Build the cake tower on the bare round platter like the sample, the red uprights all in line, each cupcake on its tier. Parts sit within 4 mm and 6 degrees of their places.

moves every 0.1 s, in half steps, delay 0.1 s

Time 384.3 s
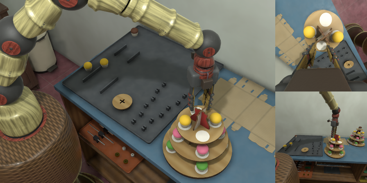C547 R538721436499600500403499476042e447597431

hold
hold
hold
hold
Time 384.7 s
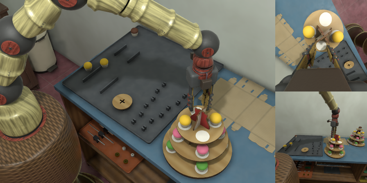C547 R538721436500600500403500476042e447597432

R496496501
R494496502
hold
hold
hold
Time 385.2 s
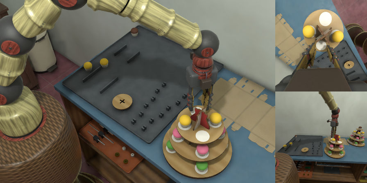C547 R537721436500600499403500476042e447597432

R497484499
R493472504500500500516
R473476526500502500500
R450494551
R433510571500504500500
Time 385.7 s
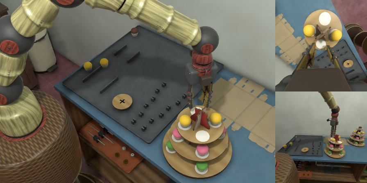C547 R534718439500600500403500477042e442594434

R426520582500504500500
R421526586500504500500
R423524585500504500500
R423524583502506499500
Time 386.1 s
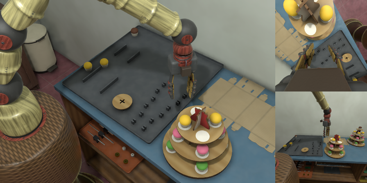C547 R519723456500600499402500479058e435590441

R423524583
R421524584503504501500
R423524585501504502500
R423524585501506502500
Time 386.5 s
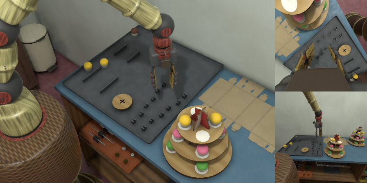C547 R504729474500600499402500483058e429588449

R423524583
R421524584503504501500
R421524584503504501500
R423524585502506499500
